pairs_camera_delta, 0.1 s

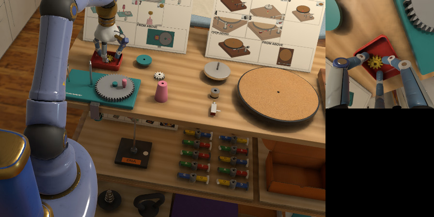R -209 -195 1532, -8 72 69, -93 19 -31, 41, tips 0 -36 147, 13 7 147, -30 17 147. Base. Camera 966, 8 -72 -69

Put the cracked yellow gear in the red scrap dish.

position x=+2 y=-22 z=-21 rotation rx=-0.3 ry=+1.6 rz=+1.5 grip=+1 thumb thumb_x=+0 thumb_y=+0 thumb_z=+0 index index_x=+0 index_y=+0 index_z=+0 middle middle_x=-1 middle_y=+0 middle_z=+0
